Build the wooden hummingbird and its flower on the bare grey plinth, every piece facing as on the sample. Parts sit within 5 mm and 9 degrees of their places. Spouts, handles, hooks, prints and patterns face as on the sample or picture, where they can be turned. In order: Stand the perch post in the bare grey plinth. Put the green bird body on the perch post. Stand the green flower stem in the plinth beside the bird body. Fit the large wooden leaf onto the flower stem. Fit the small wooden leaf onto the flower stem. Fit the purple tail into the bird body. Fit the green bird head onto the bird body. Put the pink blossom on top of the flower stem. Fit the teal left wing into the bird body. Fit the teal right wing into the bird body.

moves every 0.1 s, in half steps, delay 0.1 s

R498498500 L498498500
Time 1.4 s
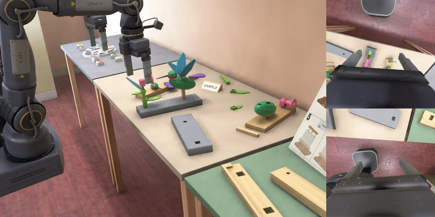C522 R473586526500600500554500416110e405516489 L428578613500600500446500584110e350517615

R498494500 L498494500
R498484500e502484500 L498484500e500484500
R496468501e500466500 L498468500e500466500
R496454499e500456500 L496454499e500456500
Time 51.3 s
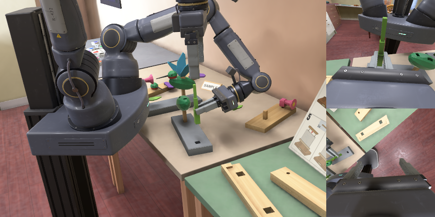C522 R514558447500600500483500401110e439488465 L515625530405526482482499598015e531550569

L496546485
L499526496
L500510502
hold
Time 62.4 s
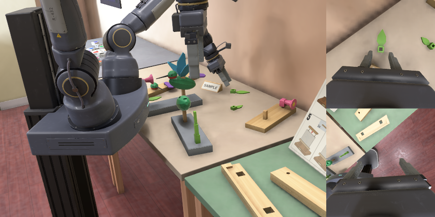C522 R514558447500600500483500401110e439488465 L562644655545588486471500404047e514525630

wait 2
L500504498
L505510497
L512520495500502500500
L516526494
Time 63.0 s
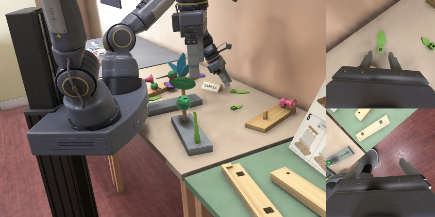C522 R514558447500600500483500401110e439488465 L563645655545588486470500405047e515527631

L516530494
L516528494
L509522496
L504514499
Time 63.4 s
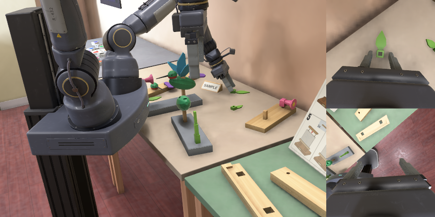C522 R514558447500600500483500401110e439488465 L567652653545588485470499405047e518532631

L502506499
Le506504491
hold
hold
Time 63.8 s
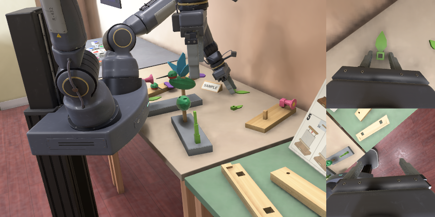C522 R514558447500600500483500401110e439488465 L568653653545588485470500405047e519533630

hold
L498498500500500500460
L498498500500500500460
L498498500500500500460
hold
L498498500500500500460
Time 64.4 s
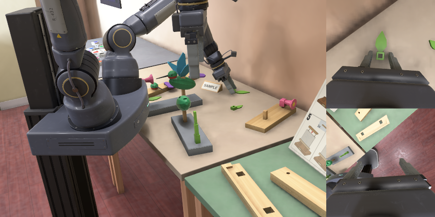C522 R514558447500600500483500401110e439488465 L568653653545588485470500405033e519533630

hold
L498496500
L499478498
L497456495502502499500
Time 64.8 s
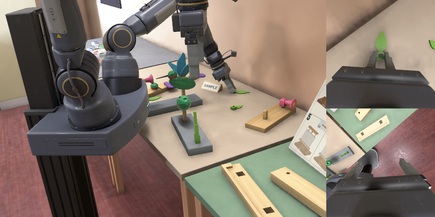C522 R514558447500600500483500401110e439488465 L568653653545588485470499405022e519532630

L492428484506508499500
L485410470510516500500
L480404454520530501500
L474414444529544501500
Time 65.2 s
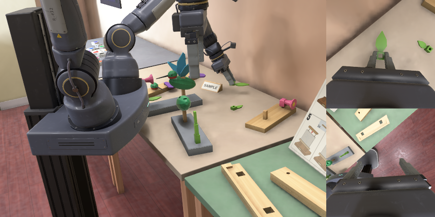C522 R514558447500600500483500401110e439488465 L566637649544589487462505408022e512517623

L474430438533554502500
L472442438534558504500
L472452438536560505500
L472458438534558504500
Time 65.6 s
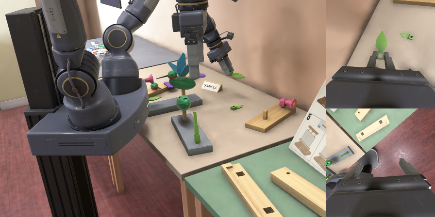C522 R514558447500600500483500401110e439488465 L561623636539592493430524433022e503503612

L473464440534558506500
L473468442531558508500
L475472442531558509500
L473472442531560509500
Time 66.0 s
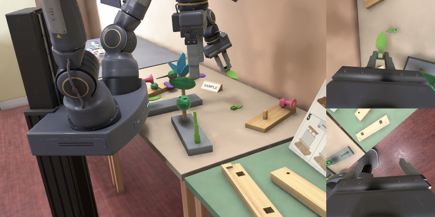C522 R514558447500600500483500401110e439488465 L555616624533594500408532476022e496496600

L474476444528560511500
L474478444528560513500
L474480444528560513500
L474480444525560514500
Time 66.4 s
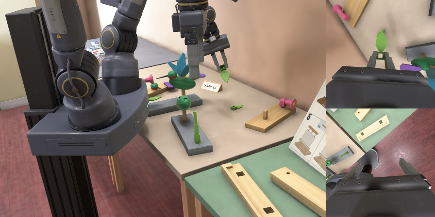C522 R514558447500600500483500401110e439488465 L550611612527596507406525523022e490492587

L474482446523560516500e473494440
L476482447525560516500e473496442
L476484445525562516500e471496450
L474484446522560518500e473496459
